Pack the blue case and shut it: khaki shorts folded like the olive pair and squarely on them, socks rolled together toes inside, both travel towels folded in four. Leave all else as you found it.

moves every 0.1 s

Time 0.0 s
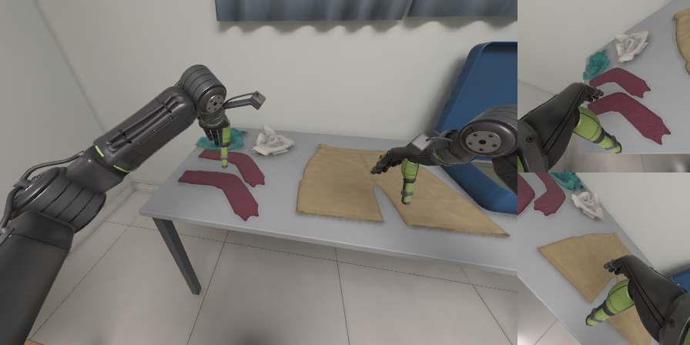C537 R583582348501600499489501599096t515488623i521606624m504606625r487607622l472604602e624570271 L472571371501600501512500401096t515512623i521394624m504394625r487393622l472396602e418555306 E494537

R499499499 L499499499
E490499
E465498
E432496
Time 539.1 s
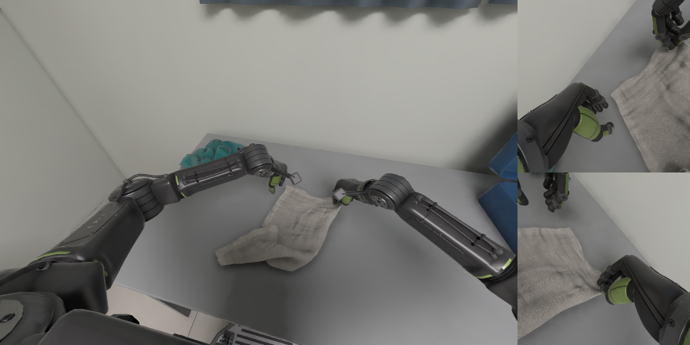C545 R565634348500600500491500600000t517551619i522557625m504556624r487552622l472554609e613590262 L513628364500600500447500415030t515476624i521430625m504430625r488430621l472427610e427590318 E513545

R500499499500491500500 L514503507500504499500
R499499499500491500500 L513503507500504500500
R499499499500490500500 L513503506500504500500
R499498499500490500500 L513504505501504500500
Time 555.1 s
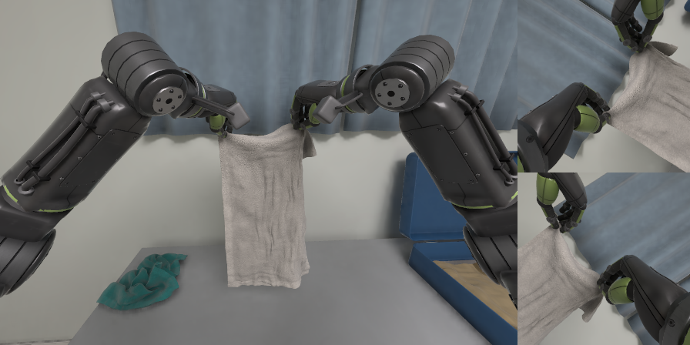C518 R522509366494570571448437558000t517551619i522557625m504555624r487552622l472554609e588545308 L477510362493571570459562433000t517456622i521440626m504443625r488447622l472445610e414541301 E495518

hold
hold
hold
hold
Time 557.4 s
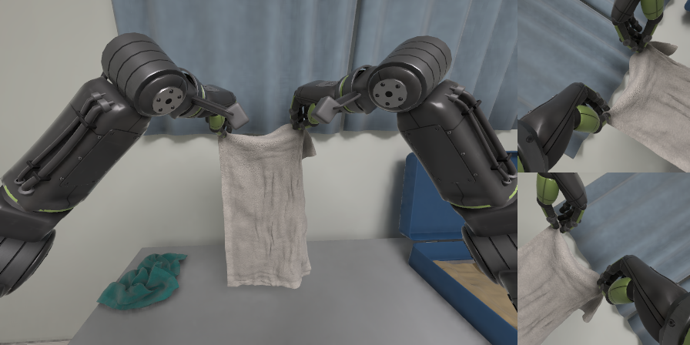C518 R522509367494570571448437558000t517551619i522557625m504555624r487552622l472554609e587545308 L477510363493571570459562433000t517456622i521440626m504443625r488447622l472445610e414541301 E495518

R497498504 L497498504 B493497500
R497498506500500500500 L496498506 B491497500
R495498508 L495499509 B489496500
R494498509 L494499510 B488496500
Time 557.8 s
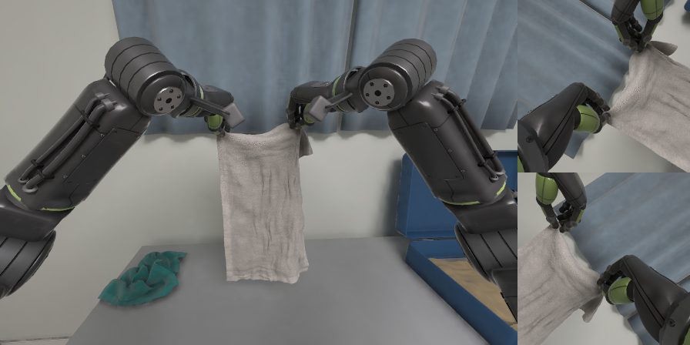C518 R520509370494571571448438558000t517551619i522557625m504555624r487552622l472554609e585545309 L475510366493571570459562433000t517456622i521440626m504443625r488447622l472445610e414541301 E495518

R494499511 L494499511 B488495500
R494499512 L494499511 B487495500
R493499513 L494499513 B486494501
R493498513 L494499513 B485494501
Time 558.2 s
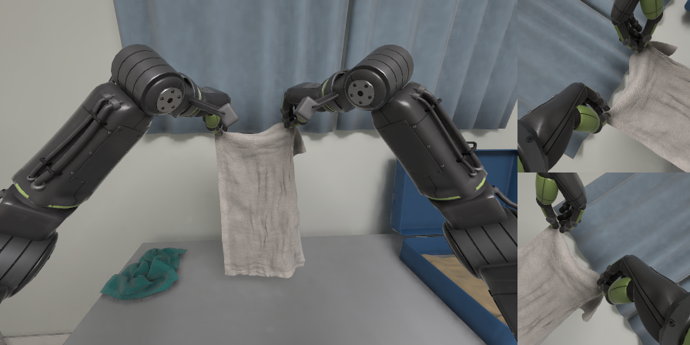C518 R518509376494571570448438558000t517551619i522557625m504555624r487552622l472554609e582545311 L472510372493571570459562433000t517456622i521440626m504443625r488447622l472445610e414542301 E495518

R493498512 L493499512 B485494500
R494498512 L493499513 B485495500
R493499512 L493499513 B485495500
R493499513 L493499513 B485495500
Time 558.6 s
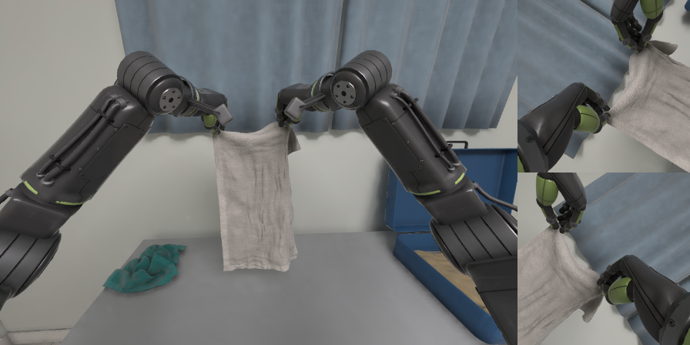C518 R515509382494571571448438558000t517551619i522557625m504555624r487552622l472554609e578544312 L470510378493571570459562433000t517456622i521440626m504443625r488447622l472445610e414543302 E495518

R493499512 L494499511 B486495500
R494498511 L495499510 B488495501
R495499510 L495499510e500498499 B489496501
R496499509e496496500 L495499509 B490496500
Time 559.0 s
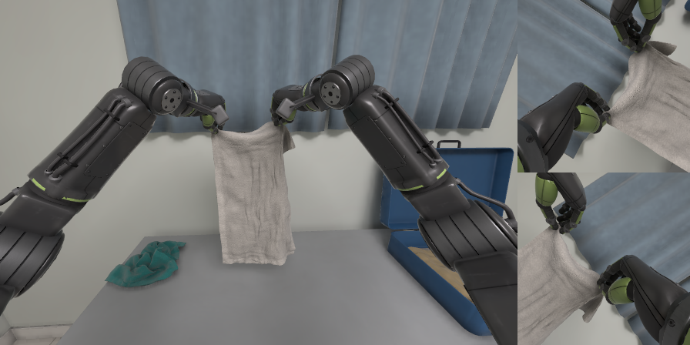C518 R512508388494571571448438558000t517551619i522557625m504555624r487552622l472554609e573543314 L467510384493571570459562433000t517456622i521440626m504443625r488447622l472445610e415542302 E495518

R496499507e495496501 L495499507 B491497500
R497498504 L497498505 B493497500
R497499503 L498499503 B495498500
R498499502 L497499502 B497499500
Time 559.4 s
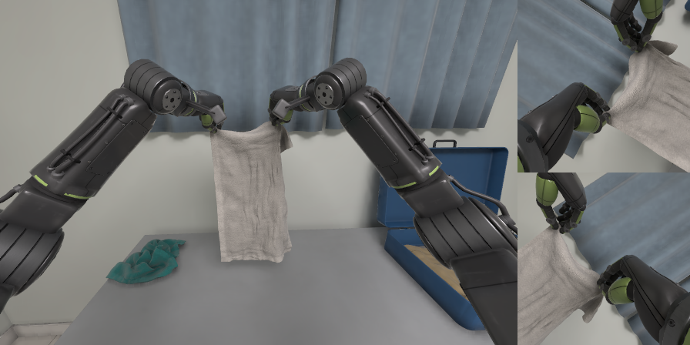C518 R511509391494570571448438558000t517551619i522557625m504555624r487552622l472554609e572542314 L466510387493571570459562433000t517456622i521440626m504443625r488447622l472445610e416542302 E495518

R499499501
hold
hold
hold
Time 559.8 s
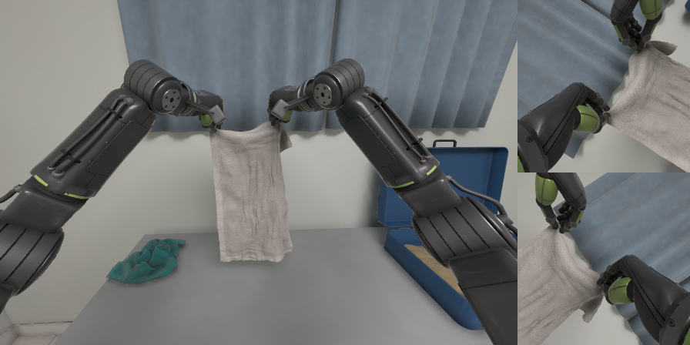C518 R511509391494571571448438558000t517551619i522557625m504555624r487552622l472554609e572542314 L466510387493571570459562433000t517456622i521440626m504443625r488447622l472445610e416542302 E495518

hold
hold
hold
hold
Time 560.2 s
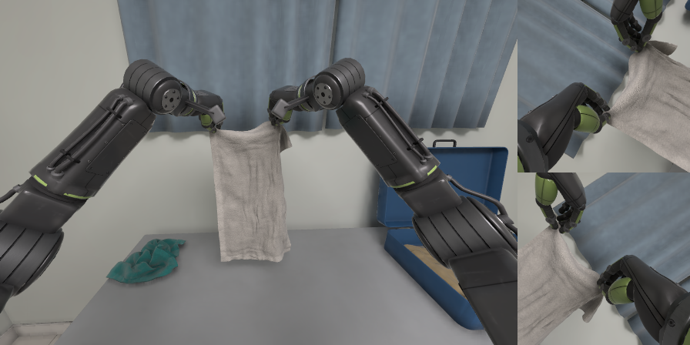C518 R511509391494570571448437558000t517551619i522557625m504555624r487552622l472554609e572542314 L466510387493571570459562433000t517456622i521440626m504443625r488447622l472445610e415542302 E495518

hold
hold
hold
hold
